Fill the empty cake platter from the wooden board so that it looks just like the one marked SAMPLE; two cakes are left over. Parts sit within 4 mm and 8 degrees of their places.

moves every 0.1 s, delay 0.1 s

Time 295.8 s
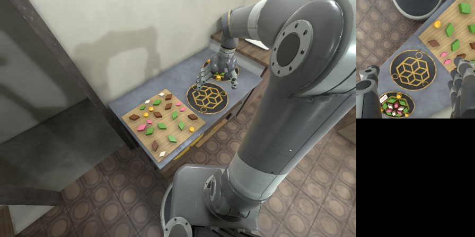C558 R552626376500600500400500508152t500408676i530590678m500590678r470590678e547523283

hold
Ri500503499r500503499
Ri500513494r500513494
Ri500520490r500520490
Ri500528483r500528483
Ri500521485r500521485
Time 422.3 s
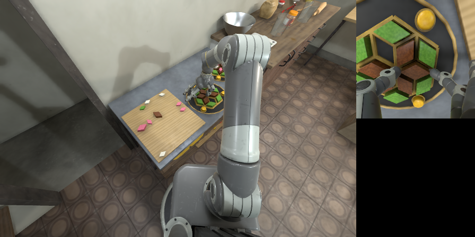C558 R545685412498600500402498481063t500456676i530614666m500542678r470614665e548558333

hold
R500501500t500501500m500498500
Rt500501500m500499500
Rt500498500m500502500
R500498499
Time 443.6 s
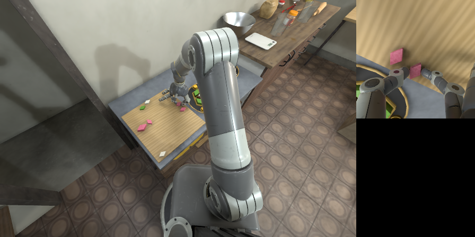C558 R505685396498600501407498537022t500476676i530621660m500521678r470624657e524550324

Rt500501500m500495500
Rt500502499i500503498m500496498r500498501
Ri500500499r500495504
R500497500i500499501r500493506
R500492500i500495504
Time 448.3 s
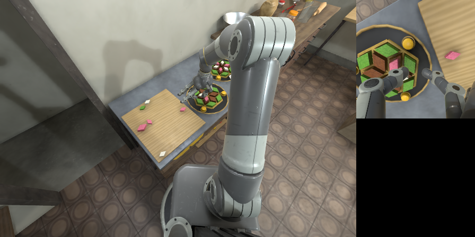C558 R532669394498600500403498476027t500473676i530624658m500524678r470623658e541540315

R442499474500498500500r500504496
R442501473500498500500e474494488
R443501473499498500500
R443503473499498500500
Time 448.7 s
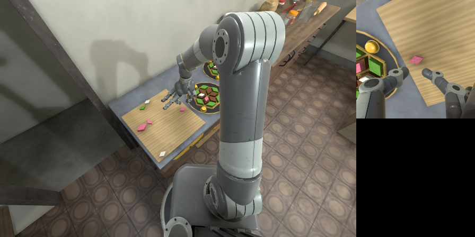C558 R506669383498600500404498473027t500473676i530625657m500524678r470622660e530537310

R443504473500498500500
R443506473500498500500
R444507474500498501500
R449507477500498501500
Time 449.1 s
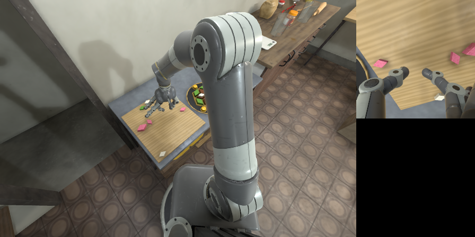C558 R481671371499600500404499470027t500473676i530625657m500524678r470622660e520538308

R456507479
R466507484500499500500
R475507489
R484505492500499501500
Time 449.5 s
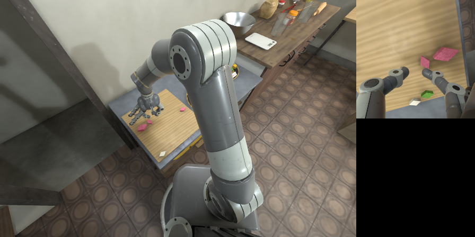C558 R463674363499600500405499469027t500473676i530625657m500524678r470622659e512541307

R491503495
R496501498
hold
hold
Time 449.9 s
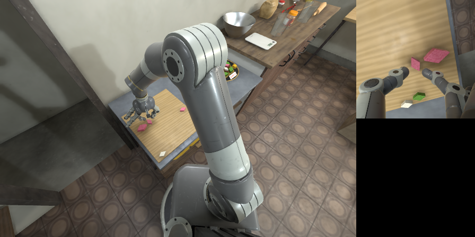C558 R459676361498600500405498468027t500473676i530625657m500524678r470622660e510541307

hold
R500508500500499500500t500499500m500501500
R500516499500498500500
R500518499
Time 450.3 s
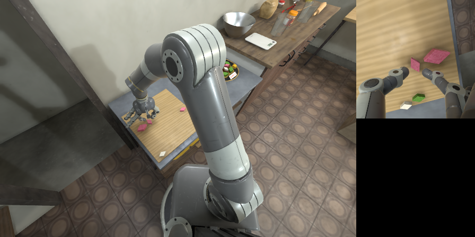C558 R459679361498600500406498467029t500473676i530625657m500525678r470622659e509543309

R501516499m500501500
R501513500
R500509500
hold
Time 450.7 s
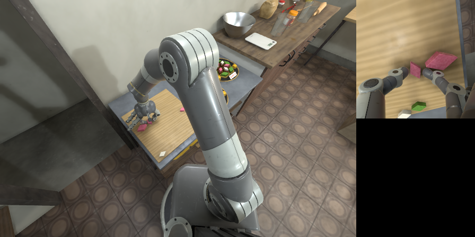C558 R459685361498600500406498466030t500473676i530625657m500526678r470622660e508545311

hold
hold
hold
Rt500504500m500495500r500503497
Rt500505500m500494500
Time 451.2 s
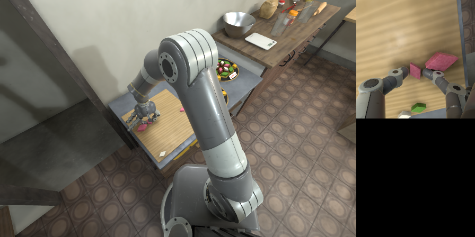C558 R459685361498600500406498466028t500473676i530625657m500525678r470622660e508545311

Rt500505500
Rt500505500m500494500
Rt500501500m500497499r500503497
Rt500502499i500496504m500495498r500501499
Ri500494505r500499500
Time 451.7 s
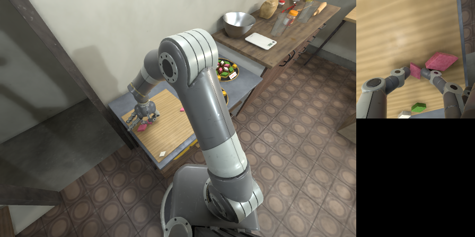C558 R459685361498600500406498466021t500477676i530625657m500521679r470621661e508545311

R500495500i500493506r500499501
R501488500m500497499e501494494
R502480501i500495504r500502499e504491491
R506475504e509489491
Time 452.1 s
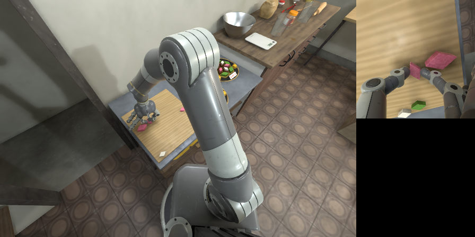C558 R459682361498600500406498466021t500476676i530618663m500520678r470618663e509543309

R519473514
R533476523499501500500r500498501
R543482530499503500500
R547487534500503500500r500496503
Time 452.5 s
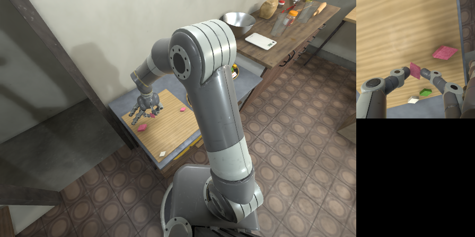C558 R469671368498600499406498467021t500476676i530615665m500520678r470617663e518539308

R548491535500503500500
R549493536500503500500
R550496535500504499500
R550497535500504499500
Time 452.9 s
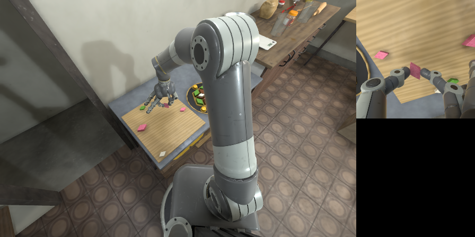C558 R491667384498600500404498472021t500476676i530615665m500520678r470614666e527539313

R549499535500503500500
R550500535500503500500
R550501535500504499500
R550502536501504499500e514515518
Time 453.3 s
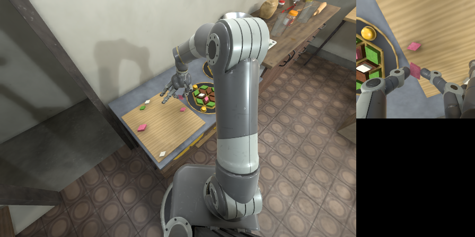C558 R514666399498600499403498477021t500476676i530615665m500520678r470614666e536544320

R549504535501503500500e515518519
R549506534500503500500
R545507532501503500500
R540508529501502500500
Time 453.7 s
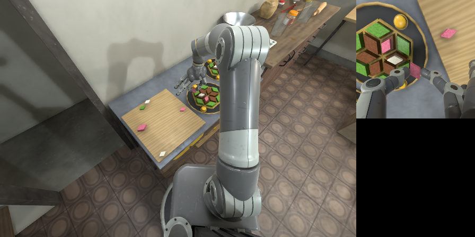C558 R536668414498600499402498482021t500476676i530614665m500520678r470614666e544553329

R532510522
R523512516501501500500
R512513509
R504513503
